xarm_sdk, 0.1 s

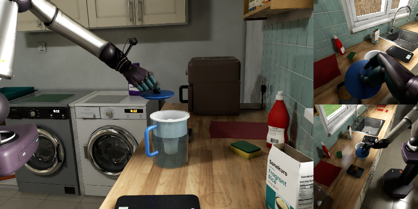R 594 177 243, 60 24 -76, 38 -93 0, 11, tips 15 28 124, 15 62 126, 6 45 63, -10 43 56, -22 42 51. Base. Camera 488 -849 438, 10 97 -24, 99 -11 -4
arm.set_servo_cartesian([593.8, 176.6, 242.6, -180.0, -40.1, 22.3])
arm.set_gripper_position(95)
arm.move_thumb(15.3, 27.7, 124.3)
arm.move_index(15.2, 62.2, 125.7)
arm.move_middle(6.4, 44.6, 62.9)
arm.move_ring(-10.1, 43.2, 55.6)
arm.move_little(-21.9, 41.8, 50.9)
base.move(0.0, 0.0, 0.0)

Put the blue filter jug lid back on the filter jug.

arm.set_servo_cartesian([570.8, 117.2, 241.8, -180.0, -40.0, 18.3])
arm.set_gripper_position(0)
arm.move_thumb(17.3, 49.4, 117.3)
arm.move_index(18.9, 40.2, 117.6)
arm.move_middle(6.4, 44.7, 62.9)
arm.move_ring(-10.2, 43.5, 55.4)
arm.move_little(-21.3, 41.0, 51.5)
